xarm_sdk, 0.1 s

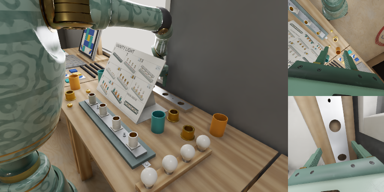R 451 -558 847, 1 -1 -100, 49 -87 1, 95. L 369 -56 1194, 0 0 -100, 45 89 0, 48. Base. Camera -487 -360 1298, 87 -11 -48, -12 -99 2
right.set_servo_cartesian([451.1, -558.4, 846.7, 179.3, -0.4, 29.3])
right.set_gripper_position(736)
left.set_servo_cartesian([368.8, -56.3, 1194.1, -179.9, 0.3, 153.1])
left.set_gripper_position(372)
base.move(0.0, 0.0, 0.0)

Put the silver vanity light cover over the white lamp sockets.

right.set_servo_cartesian([451.4, -557.7, 826.2, 179.4, -0.3, 29.4])
left.set_servo_cartesian([369.0, -56.3, 1194.0, -179.9, 0.3, 153.1])
base.move(-0.1, -0.1, 0.0)
